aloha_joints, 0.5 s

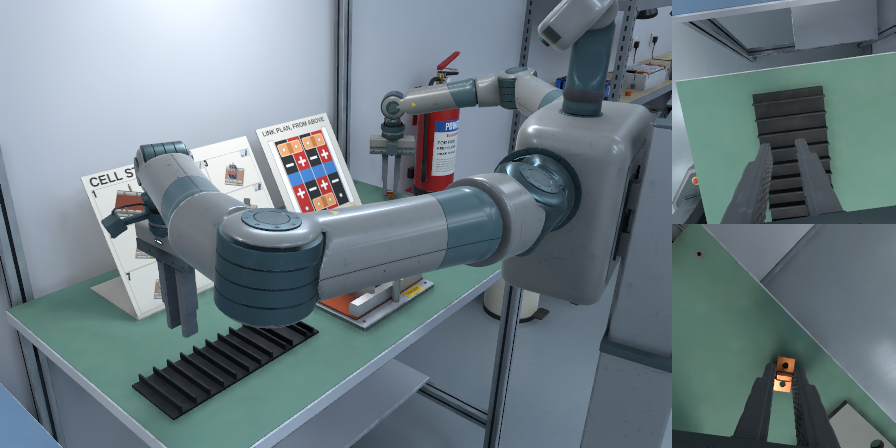R joints 95 57 -106 82 -85 78 -94, 647 -480 872, 0 0 -100, -88 -47 0, 20. L joints 116 76 -113 109 -83 90 -66, 504 498 978, 0 0 -100, 99 -14 0, 28. Torso joints 669. Base. Camera -142 1063 1510, 49 -77 -40, -84 -54 1
[2.031, 1.321, -1.975, 1.895, -1.452, 1.576, -1.159, 0.22, 1.660, 1.001, -1.856, 1.428, -1.492, 1.366, -1.643, 0.15, 0.669, 0.000, 0.000, 0.000]

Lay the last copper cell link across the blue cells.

[2.040, 1.319, -1.970, 1.892, -1.445, 1.588, -1.160, 0.22, 1.790, 0.948, -1.870, 1.712, -1.459, 1.430, -1.181, 0.00, 0.663, 0.000, 0.000, 0.000]
